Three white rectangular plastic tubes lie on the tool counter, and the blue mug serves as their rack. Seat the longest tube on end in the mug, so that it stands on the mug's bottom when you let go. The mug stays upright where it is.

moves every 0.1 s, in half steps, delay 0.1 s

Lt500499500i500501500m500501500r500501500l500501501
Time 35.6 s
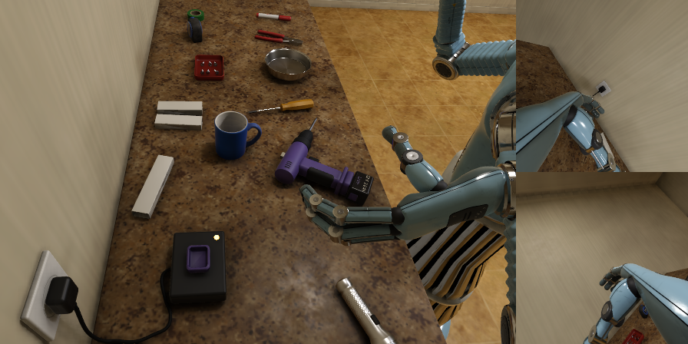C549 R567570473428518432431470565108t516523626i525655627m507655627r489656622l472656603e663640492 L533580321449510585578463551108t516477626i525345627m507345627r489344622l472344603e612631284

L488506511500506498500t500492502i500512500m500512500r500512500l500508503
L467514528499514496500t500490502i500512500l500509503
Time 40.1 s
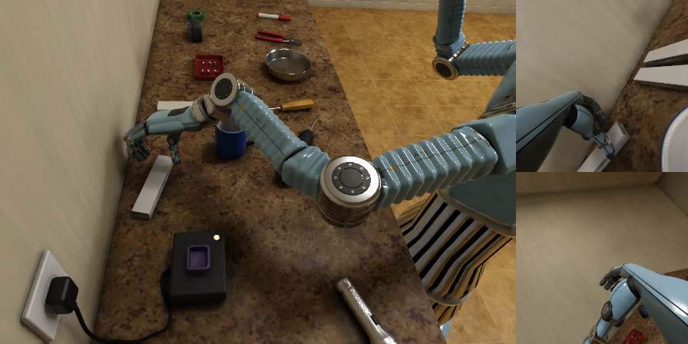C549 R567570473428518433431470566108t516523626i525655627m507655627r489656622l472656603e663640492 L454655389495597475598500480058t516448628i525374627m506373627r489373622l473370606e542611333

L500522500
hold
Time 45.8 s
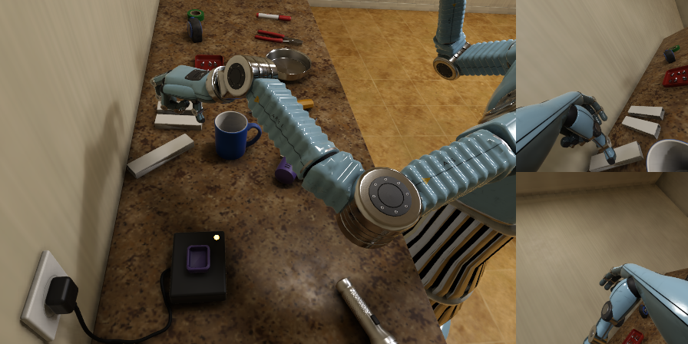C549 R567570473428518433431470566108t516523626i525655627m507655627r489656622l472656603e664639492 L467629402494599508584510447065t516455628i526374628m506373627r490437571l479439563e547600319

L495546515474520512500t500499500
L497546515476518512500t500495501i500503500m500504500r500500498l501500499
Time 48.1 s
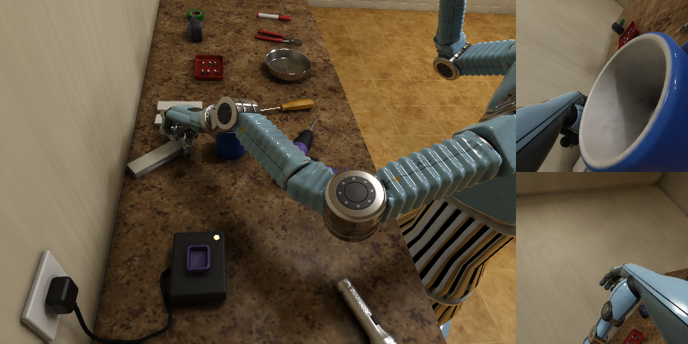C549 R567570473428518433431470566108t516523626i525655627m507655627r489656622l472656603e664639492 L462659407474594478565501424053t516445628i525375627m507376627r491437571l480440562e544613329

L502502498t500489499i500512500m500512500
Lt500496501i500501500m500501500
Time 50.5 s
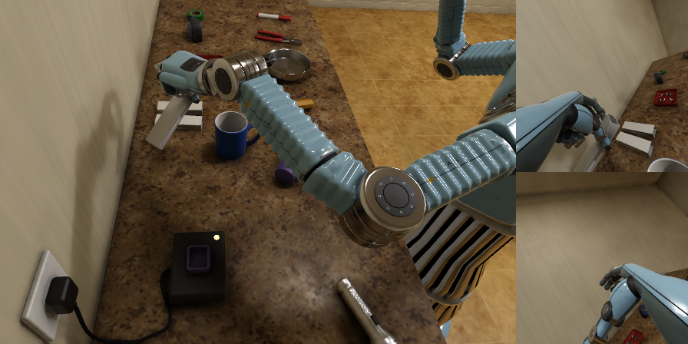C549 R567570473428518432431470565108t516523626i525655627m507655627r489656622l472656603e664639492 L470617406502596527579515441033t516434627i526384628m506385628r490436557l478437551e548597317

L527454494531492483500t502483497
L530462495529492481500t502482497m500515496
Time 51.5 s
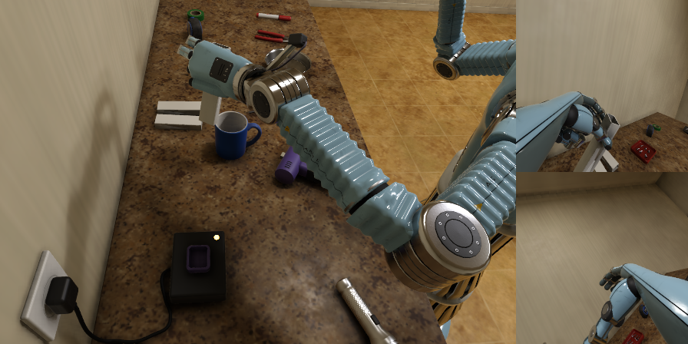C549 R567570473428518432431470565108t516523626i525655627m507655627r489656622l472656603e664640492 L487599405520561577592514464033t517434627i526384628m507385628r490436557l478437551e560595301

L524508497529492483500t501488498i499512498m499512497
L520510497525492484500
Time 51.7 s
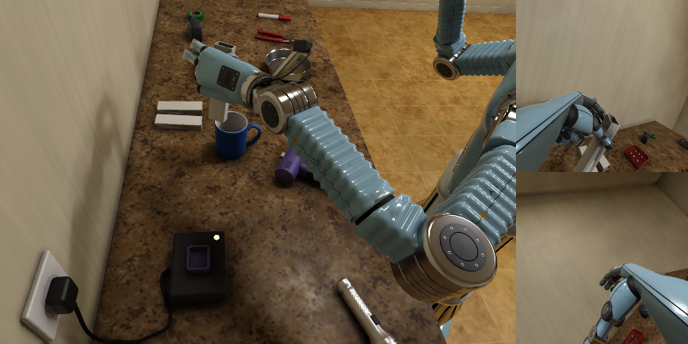C549 R567570473428518432431470565108t516523626i525655627m507655627r489656622l472656603e664640492 L489599405521550584594512469033t517434627i526384628m507385628r490436557l478437551e563598298

L516510498522494487500
L508506500513498493500e506520499
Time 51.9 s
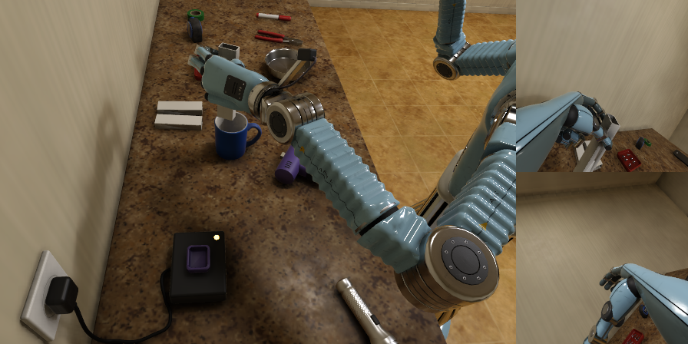C549 R567570473428518432431470565108t516523626i525655627m507655627r489656622l472656603e664640492 L492600405521540589596509473034t517435627i526384628m507385628r490436557l478437551e565602297

Le500498500
hold
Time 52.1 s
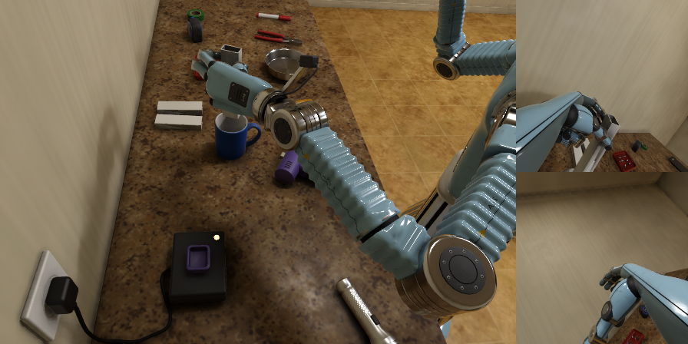C549 R567570473428518432431470565108t516523626i525655627m507655627r489656622l472656603e664639492 L493600405521534592596508475034t517435627i526384628m507385628r490436557l478437551e566605296

hold
L504520499499500504500
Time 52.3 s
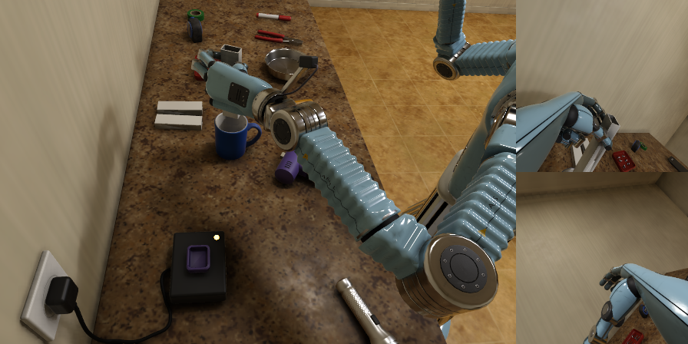C549 R567570473428518432431470566108t516523626i525655627m507655627r489656622l472656603e664640492 L493601405521534592596508475034t517435627i526384628m507385628r490436557l478437551e566605296

L506542499500500508500
L504558499
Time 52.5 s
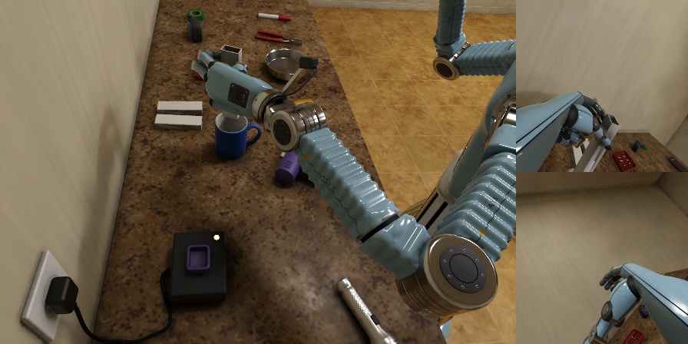C549 R567570473428518432431470566108t516523626i525655627m507655627r489656622l472656603e664640492 L493604405520535591596510475034t517435627i526384628m507385628r490436557l478437551e567608296

L502570502t501485497i499513497m499512496
L502576502t501483497i498514497m499513496
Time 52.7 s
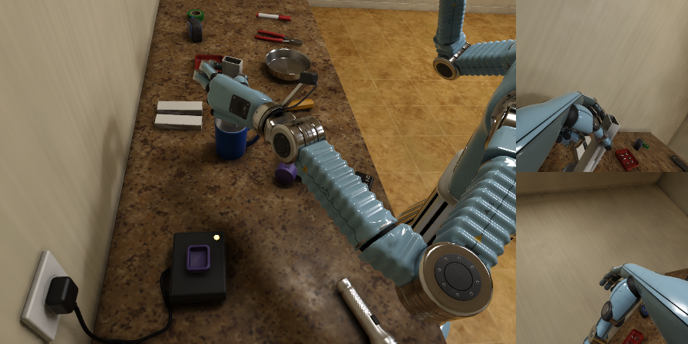C549 R567570473428518433431470566108t516523626i525655627m507655627r489656622l472656603e664640492 L493611405520535592596511475034t517435627i526384628m507385628r490436557l478437551e568613296

L502572500t501481496i498515497m499515495e511534504
L500556498e507520503
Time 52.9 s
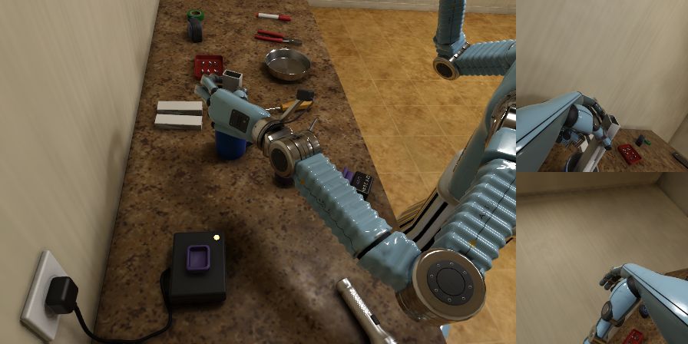C549 R567570473428518433431470566108t516523626i525655627m507655627r489656622l472656603e664639492 L493619405520535592596511475033t516435627i525384628m506385628r490436557l478437551e569617297

L500536500e502510502
L500518500e502504500
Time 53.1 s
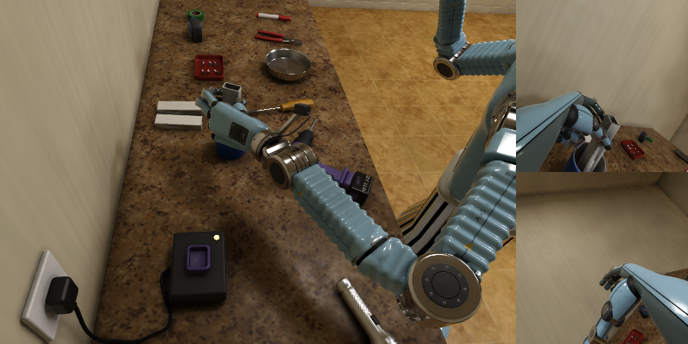C549 R567570473428518433431470566108t516523626i525655627m507655627r489656622l472656603e664639492 L493624405520535592596512475033t516434627i525384628m506385628r490436557l478437551e569618297

Le502502500
L502498500t501486498i499513498m500512497e502502500
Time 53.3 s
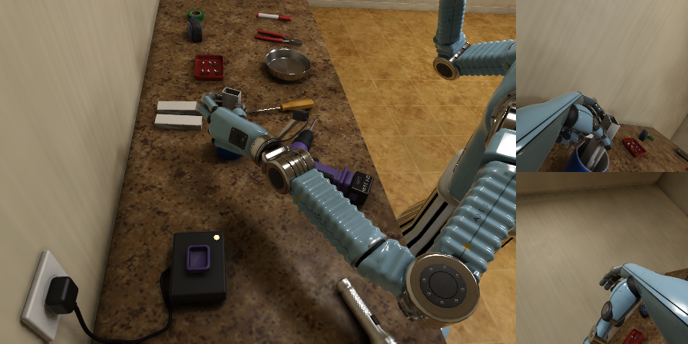C549 R567570473428518433431470566108t516523626i525655627m507655627r489656622l472656603e664639492 L493626405520535592596511475033t516434627i525384628m506385628r490436557l478437551e570619297

Lt501487498i499512498m500511497e500500500
Le500500500
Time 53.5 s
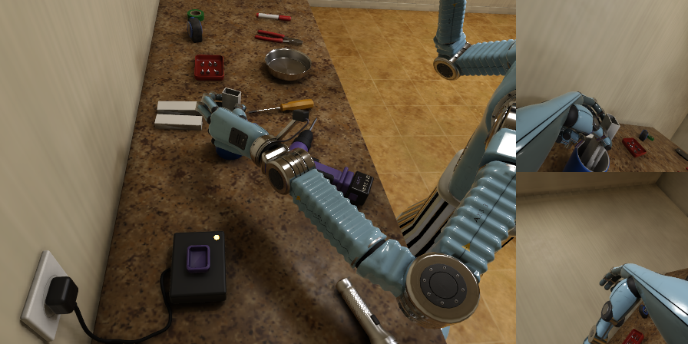C549 R567570473428518433431470566108t516523626i525655627m507655627r489656622l472656603e664639492 L493626405520535592596511475033t516435627i525384628m506385628r490436557l478437551e570619297

Le500500500
Le500496498
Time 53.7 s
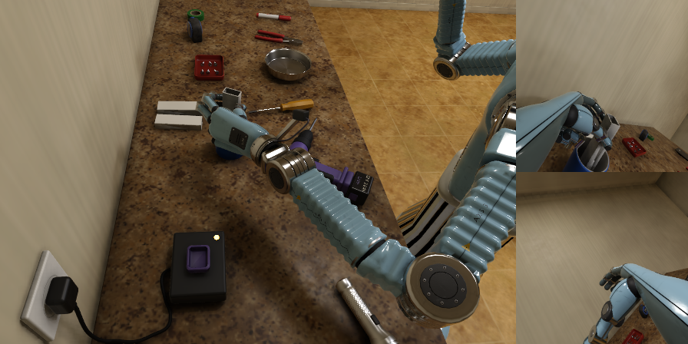C549 R567570473428518433431470566108t516523626i525655627m507655627r489656622l472656603e664639492 L493626405520535592596511475034t516435627i525384628m506385628r490436557l478437551e570619297

hold
L500504500
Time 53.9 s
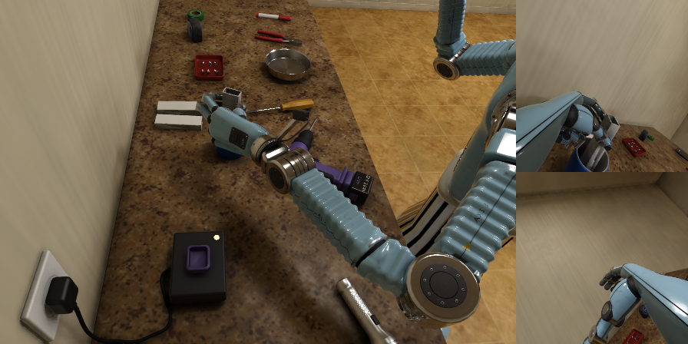C549 R567570473428518432431470566108t516523626i525655627m507655627r489656622l472656603e664640492 L493626405520535592596511475034t516435627i525384628m506385628r490436557l478437551e570618297

L500508500
L502510500
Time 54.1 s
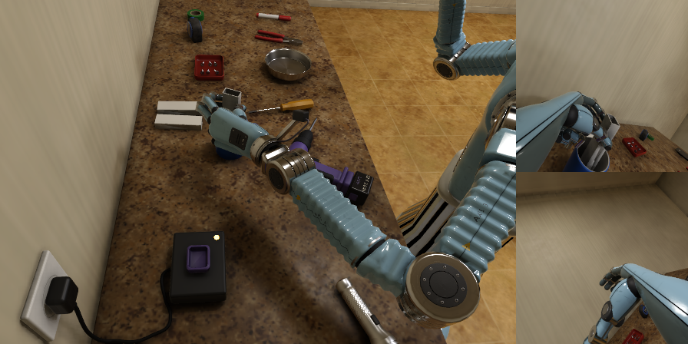C549 R567570473428518432431470566108t516523626i525655627m507655627r489656622l472656603e664639492 L493627405520535592596511475034t516435627i525384628m506385628r490436557l478437551e570618297

L502510500
L502510500
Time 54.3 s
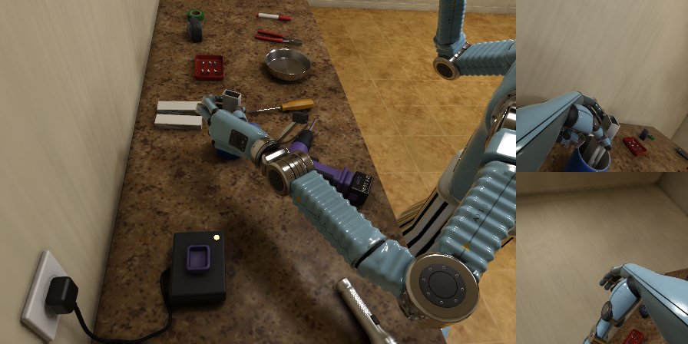C549 R567570473428518432431470566108t516523626i525655627m507655627r489656622l472656603e664639492 L493628405520535592596511475034t516435627i525384628m506385628r490436557l478437551e570619297

L500512500
L500500500500500500500t501484497i499513497m500513496
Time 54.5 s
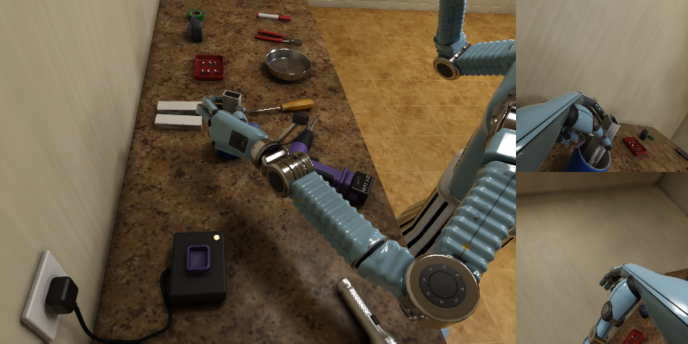C549 R567570473428518432431470566108t516523626i525655627m507655627r489656622l472656603e664639492 L493628405520534592596512475034t517435627i525384628m507385628r490436557l478437551e570619297

Lt501483497i499514497
hold
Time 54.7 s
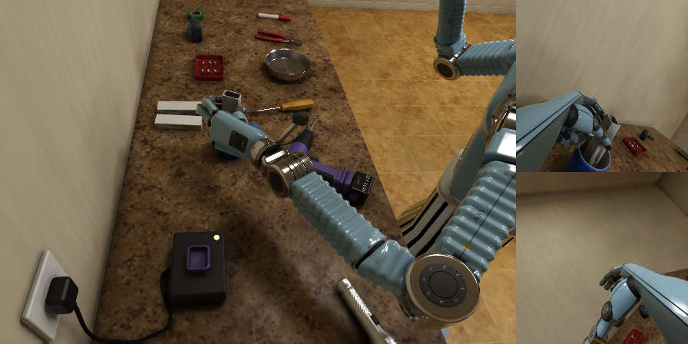C549 R567571473428518432431470566108t516523626i525655627m507655627r489656622l472656603e664640492 L493628405520535592596512475033t517435627i526384628m507385628r490436557l478437551e570619297

hold
hold
hold
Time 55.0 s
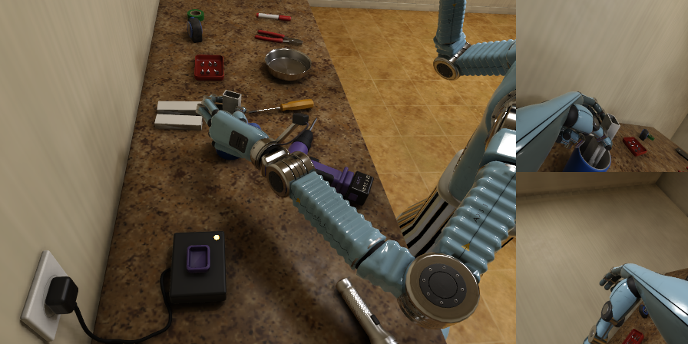C549 R567570473428518432431470566108t516523626i525655627m507655627r489656622l472656603e664639492 L493628405520535592596512475033t517434627i526384628m507385628r490436557l478437551e570619297

Lt501486498i498512498m499512497
Lt500494499i499505499m500505499
Lt500501500i500499500m500499500
Lt500503500i501497500m500497500
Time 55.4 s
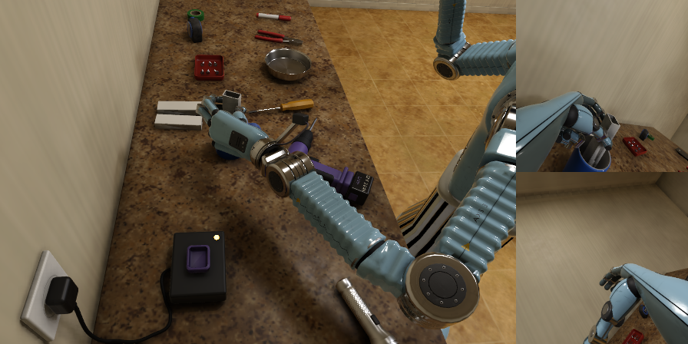C549 R567570473428518433431470566108t516523626i525655627m507655627r489656622l472656603e664639492 L493628405520535592596512475035t517435627i525383628m507385628r490436557l478437551e570619297

Lt500504501i500496500m500496500
Lt500515501i500487499m500487499r500501505l501502503
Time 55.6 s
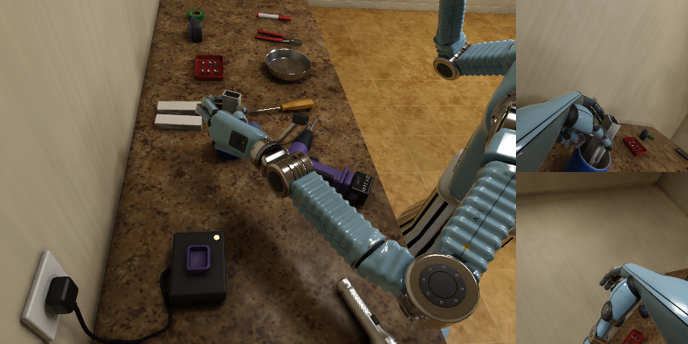C549 R567570473428518433431470566108t516523626i525655627m507655627r489656622l472656603e664639492 L493628405520535592596512475039t517437627i526381628m507383628r490436557l478437551e570619297

Lt499517500i500487499m500487499l501501504
Lt499511500i500493500m500492500r500501509l501501507
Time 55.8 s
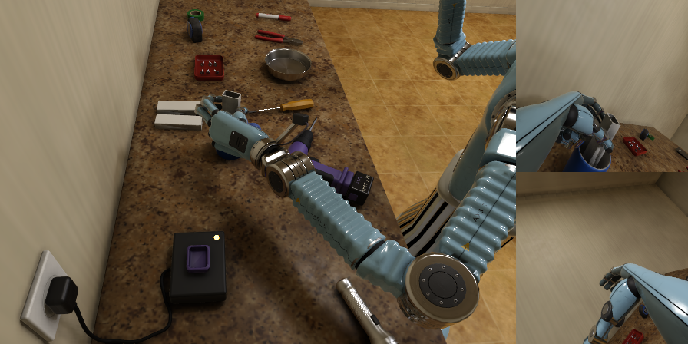C549 R567570473428518433431470566108t516523626i525655627m507655627r489656622l472656603e664639492 L493628405520535592596512475055t517445628i526373627m507375628r490437560l478439553e570619297

Lt500503500i499500500m500498500r500500507l501500504
Li500502500r500499505
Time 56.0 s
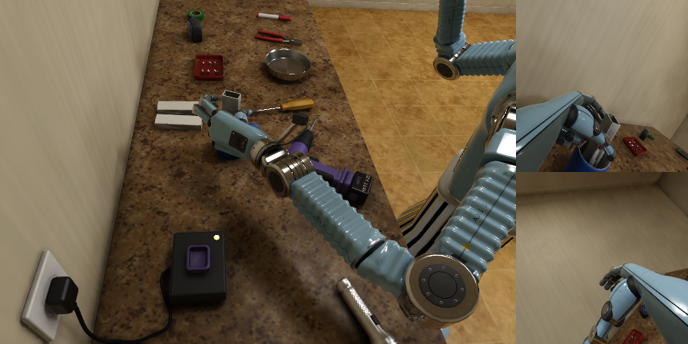C549 R567570473428518433431470566108t516523626i525655627m507655627r489656622l472656603e664639492 L493628405520535592596512475066t516452628i526369627m507370628r490437565l478439557e570619297

L500498500t500499500r500500503l501500502
L501486496r500500503
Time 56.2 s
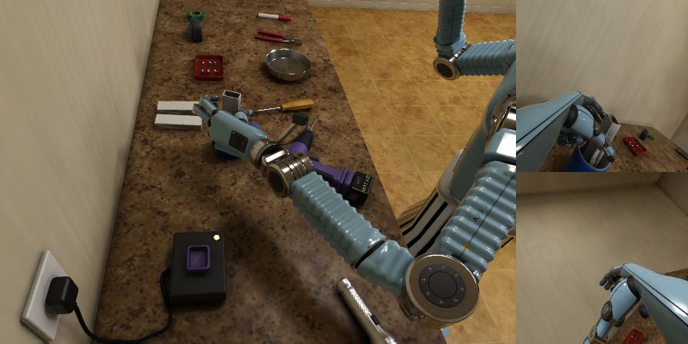C549 R567570473428518433431470566108t516523626i525655627m507655627r489656622l472656603e664639492 L493628405520535592596512475065t516452628i526370627m507370627r490437568l479439558e570619297

L501470487l501500502
L503450477r500500502l501500502
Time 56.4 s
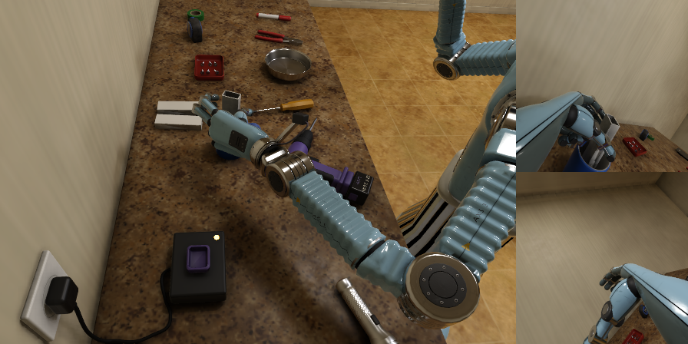C549 R567570473428518433431470566108t516523626i525655627m507655627r489656622l472656603e664639492 L493627405520535592596512475064t516451628i526371627m507370627r491437569l479439559e570618297

L505434470l501500502
L513430468r500500501l501500502e518444473
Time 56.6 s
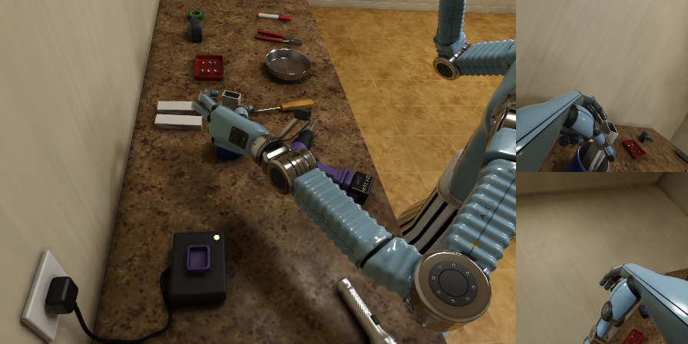C549 R567570473428518432431470565108t516523626i525655627m507655627r489656622l472656603e664640492 L493620401520535592596512475064t516451628i526371627m507370627r491437571l479439561e571606293

L523432466e530486477
L530436462500500500500e539498473
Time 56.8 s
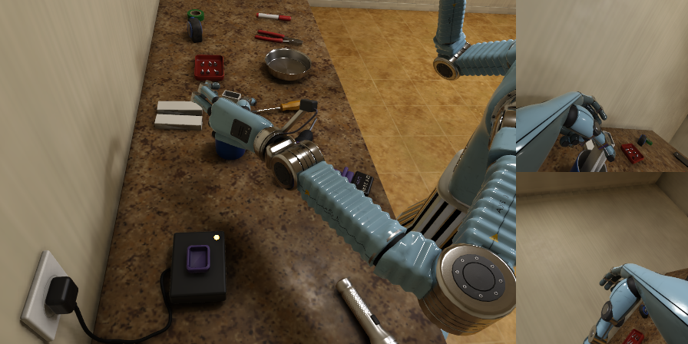C549 R567570474428518432431470565108t516523626i525655627m507655627r489656622l472656603e664640492 L495612397520535592596511475064t516451628i526371627m507370627r491437572l479439562e574604290

L536440461
L536450467
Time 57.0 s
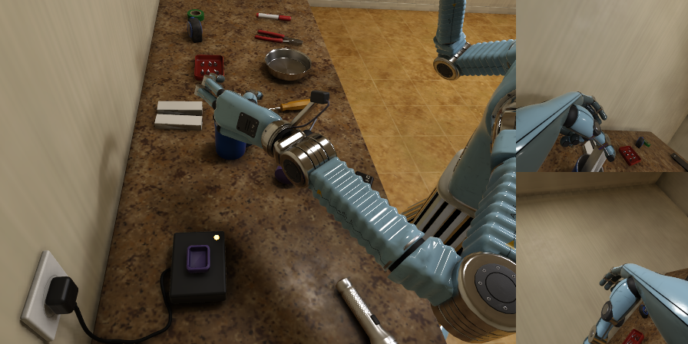C549 R567570473428518432431470565108t516523626i525655627m507655627r489656622l472656603e664640492 L499605393519535592596511475064t516451628i526371627m507370627r491437572l479439562e579604287

L531462474
L519478485
